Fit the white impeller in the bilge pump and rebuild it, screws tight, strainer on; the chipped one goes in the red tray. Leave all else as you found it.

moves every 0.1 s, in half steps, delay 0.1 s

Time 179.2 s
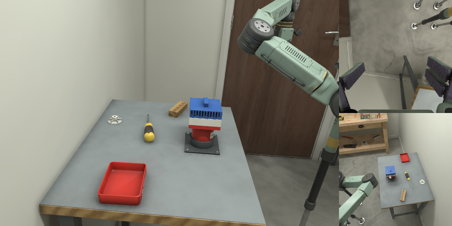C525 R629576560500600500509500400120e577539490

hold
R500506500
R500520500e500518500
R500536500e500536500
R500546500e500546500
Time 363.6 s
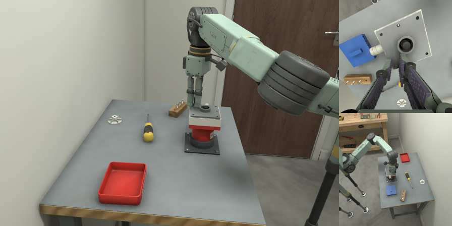C525 R526584453500600499453499412015e560540371

hold
hold
hold
hold
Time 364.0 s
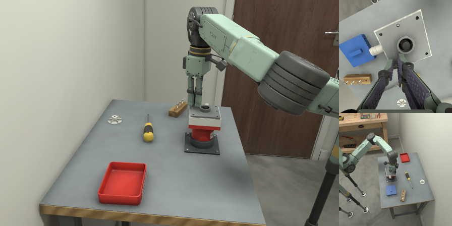C525 R526584453500600499453499411008e560540371

hold
hold
hold
hold
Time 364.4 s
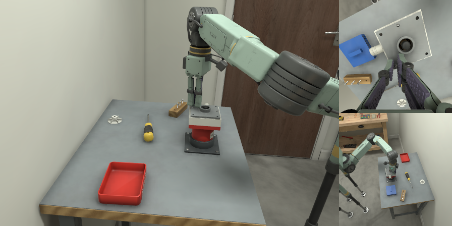C525 R526584453500600499454499411008e560540371

hold
R500500502500452500500
R502500506500402500500
R500500506502382502500
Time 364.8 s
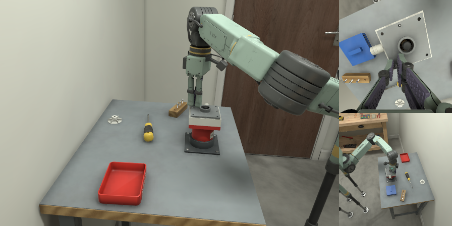C525 R526584453500600499466499406008e560539371

R500500506502382502500e508480504
R498500506500384502500e500492506
R496500506500382500500e494506506
R494500506502380500500e496500506
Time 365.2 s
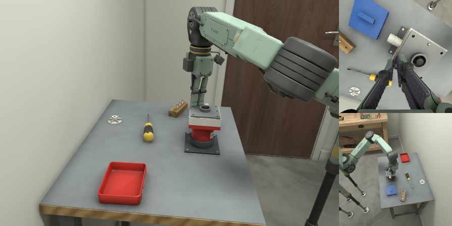C525 R526584455499600499549500413008e562534372

R494500504502378500500e496504504
R492500502500382502500e500496504
R492500502500382502500e496504502
R492500500500380502500e500498500
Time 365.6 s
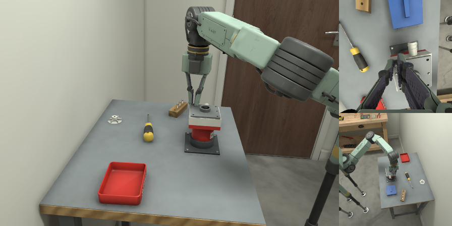C525 R525584455500600499600500493008e561534374

R492500498500380502500e498504500
R492500496500382502500e506492498
R494500496500382502500e502498498
R494500494500380502500e504494498
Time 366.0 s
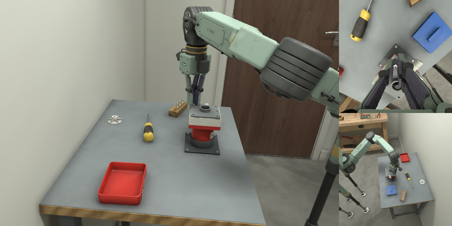C525 R523584455501600500568500573008e561534374

R496500494500380502500e502504494
R498500492500382502500e506496494
R498500492500380502500e502502494
R500500492500382502500e506496494
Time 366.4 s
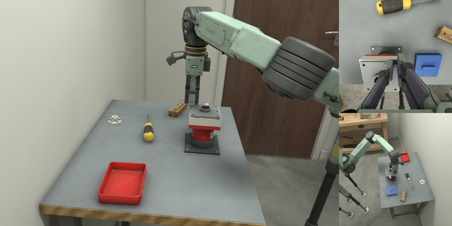C525 R523584453500600500486500599008e562534372

R502500494500382502500e502502496
R504500494498382502500e506494496
R504500496500388500510e500504496
R502500496500428500507e496512496
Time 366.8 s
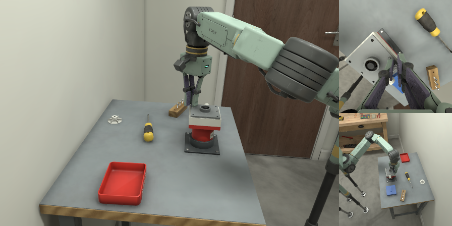C525 R524584452500600500415500553008e562534371

R500500498500474500500
hold
R500498502498508500500
R498498502498550500500
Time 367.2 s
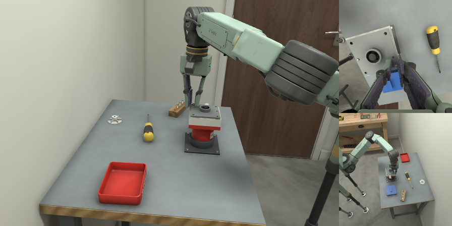C525 R524584452500600500406500534015e562535371

R496498504500594500500
R496498506500614500500
R496500506500616500500
R498500506500620498500e490518506
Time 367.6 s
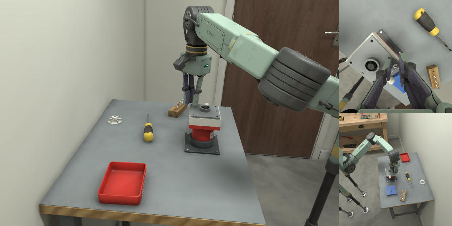C525 R523584453499600500439500579015e559539372

R500500506500620498500
R502500506500620500500e500496504
R502500506500618500500e500492504
R502500506500618500500
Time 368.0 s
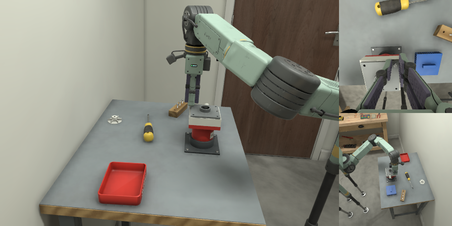C525 R523584454500600500523500597015e558542373

R504502504500618500500e498500504
R506504504500618500500
R506500502500618500500e502492502
R506500502500620500500
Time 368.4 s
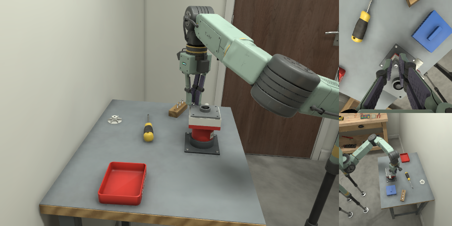C525 R524584455500600500594500535015e557543374

R506498500500620500500e504494498
R506498498500618498500e504494498
R506498496498618500500e502500496
R506500496500618500500e502500496
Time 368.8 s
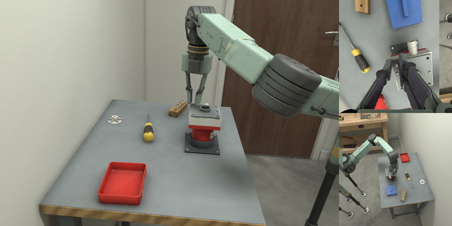C525 R525584455500600500591500459015e558542373

R504500496500620498500e504498494
R502500494498620498500e506492494
R500500494498618500500
R500500494500620500500e504500494
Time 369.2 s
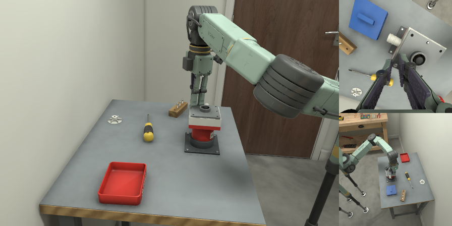C525 R526584454500600500527500404015e558542372

R500502494500610498500
R500502494500570500500e500506496
R498504500500528500500
R500504500
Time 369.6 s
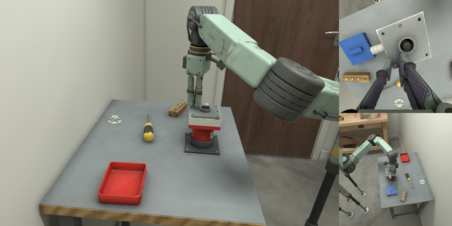C525 R526584453500600500455500411015e558543371

R500502500500500500493
R500500500
hold
hold
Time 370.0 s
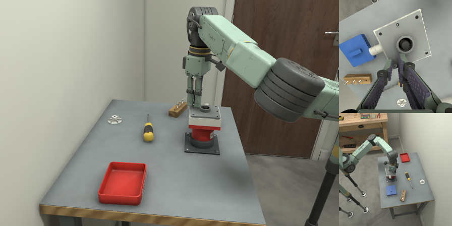C525 R526584453500600500453500412010e558543371

R500500500500500500497
hold
hold
hold
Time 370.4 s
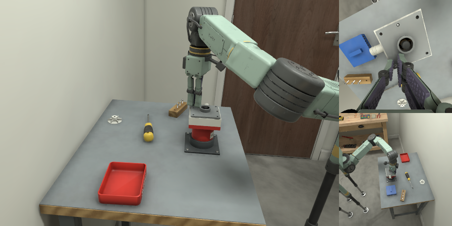C525 R526584453500600500453500412008e558543371

R500500502500450500500
R502500504500402500500
R500500506500384500500
R498500506500384500500
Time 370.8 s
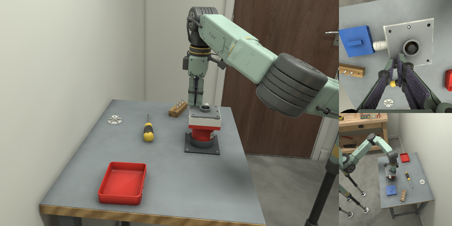C525 R526584454500600500497500400008e560538372

R498500506500378502500e512468506
R496500506500380502500e504484506
R494500504500378502500e500494504
R494500504502382500500e498500504
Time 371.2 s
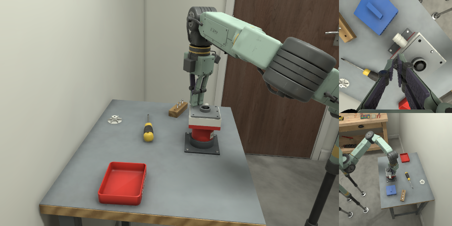C525 R526584455500600499568500427008e561534373

R494500502502382502500e498500504
R492500502500382502500e498500502
R492500500500380502500e498500502
R492500498500382502500e500502500
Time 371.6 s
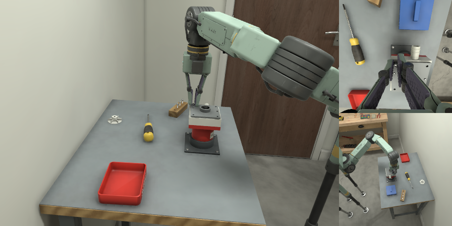C525 R524584455500600499599500516008e561534374

R494500498500380502500e500502498
R494500496500382502500e502500496
R494500496502382502500e502500496
R496500494500380502500e504500494
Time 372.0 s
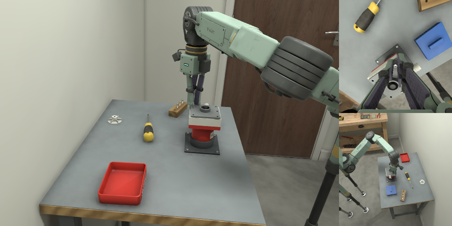C525 R524584455500600499560500580008e561534374

R498500494500378502500e504500494
R498500494500378502500e504500494
R500500494500380502500e504500494
R500500494500382502500e504500494
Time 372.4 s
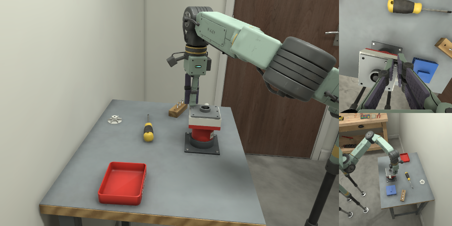C525 R523584453500600500475500597008e562534373

R502500494500380502500e504498494
R502500496500390502507e502502494
R502500498500428500500
hold
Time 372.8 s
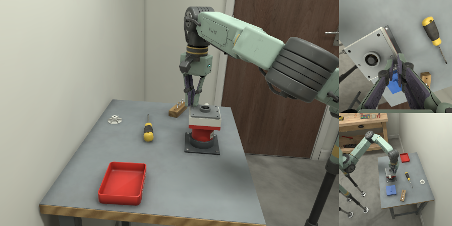C525 R524584452500600500408500539008e562534371

hold
R498500498500500502500
hold
R500498500500508500500
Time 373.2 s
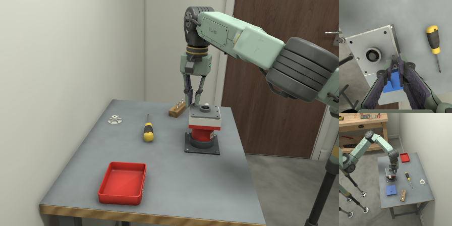C525 R524584452500600500406500534015e562534371

R498498502500550500500
R496498504500594500500
R496498506498616500500e478540508
R498500506498618498500
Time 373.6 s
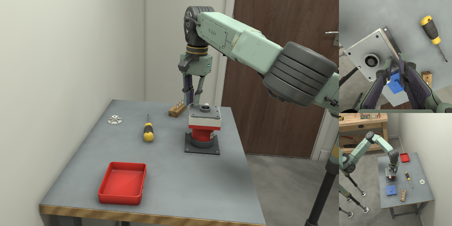C525 R523584452499600500424499565015e561537371

R498500506500618498500e490516506
R498500506500618500500e496504504
R500500506500620500500
R502500506500620500500e498500504
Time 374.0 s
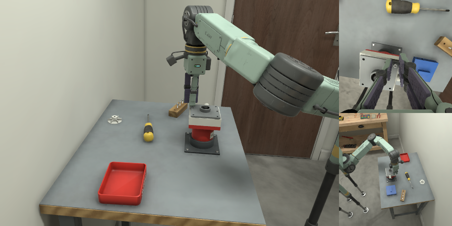C525 R523583454500600500500500600015e558541373

R502500506500620500500
R504498504500618500500e502492502
R506502504500618500500e500498502
R506504502500618500500e502494500
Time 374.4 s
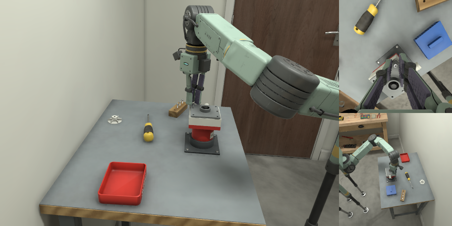C525 R524584455500600500584500554015e558542374

R506502502498618500500e500500500
R506498500498618500500e498502502
R506498498500618498500e502498498
R506498496500618498500
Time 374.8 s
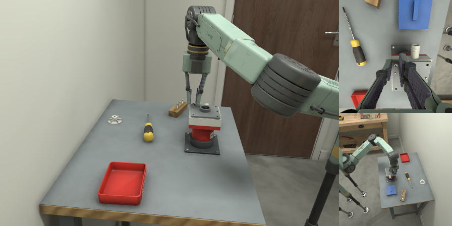C525 R525584455499600499598501480015e557542374

R506500496500618500500e504498494
R504500496500618500500e504498494
R502500494498618498500e506492494
R500500494498620498500e502504494
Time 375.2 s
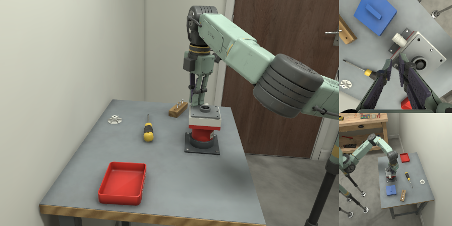C525 R526584455499600500547500412015e558542372

R500500494500622500500e506494494
R500500494500612500500e504500494
R500502496500570500500
R500506498500526498500
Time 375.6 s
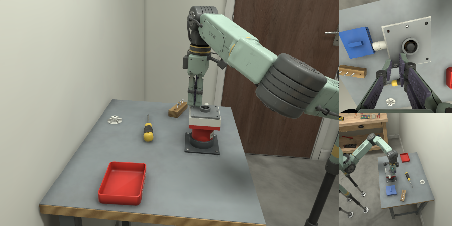C525 R526584453499600500458499409015e559542371

hold
R500500500500500500493
hold
hold
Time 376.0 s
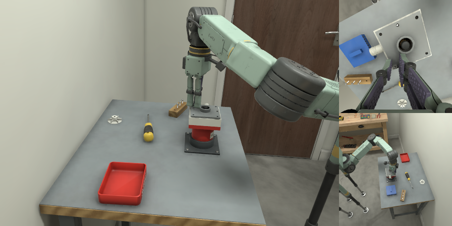C525 R526584453500600500453500412011e559543371

hold
R500500500500498500497
hold
hold
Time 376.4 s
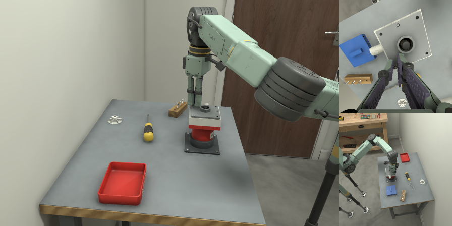C525 R526584453500600500453500412008e559543371

hold
R500500502500452500500
R500500506500402500500
R500500506500380502500
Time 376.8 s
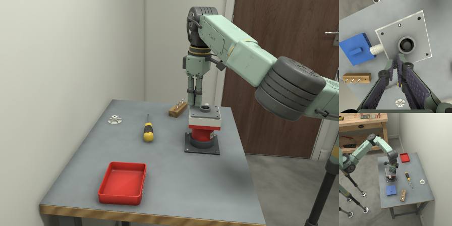C525 R526584453500600500475500403008e560540371

R498500506500380502500e518452506
R496500506500382500500e508474506
R496500506500382500500e502488506
R494500506500380502500e496502504
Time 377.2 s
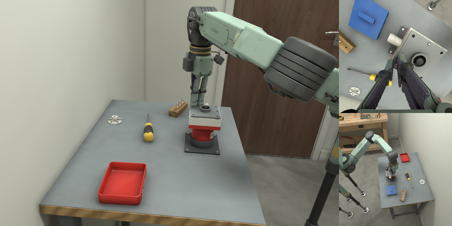C525 R526584455500600500560500420008e562533373

R494500504500382502500e498498504
R492500502502380502500e496502504
R492500502502382502500e500498502
R492500500500380502500e498502502
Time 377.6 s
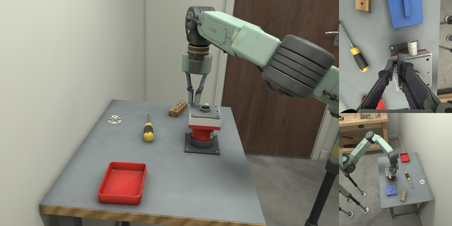C525 R525584455500600500600500495008e561533374

R492500498500382502500e500498502
R492500498500380502500e498504498
R494500496502382502500e502498498
R494500496502382502500e502504496
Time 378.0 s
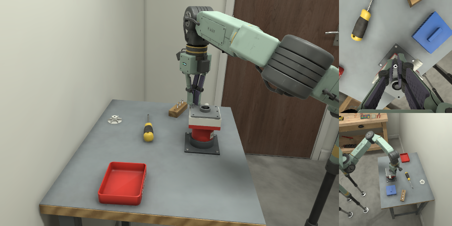C525 R524584455500600499567500574008e561533374

R496500494500382502500e504498496
R496500494500380502500e502502496
R498500494500380502500e504496496
R500500494500382502500e502502494
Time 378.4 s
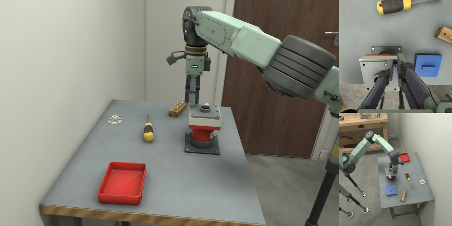C525 R523584454500600500497500600008e561534373

R502500494500384502500e506496494
R502500494500382502500e504502494
R502500496500388502507e504500494
R502500498500430500500
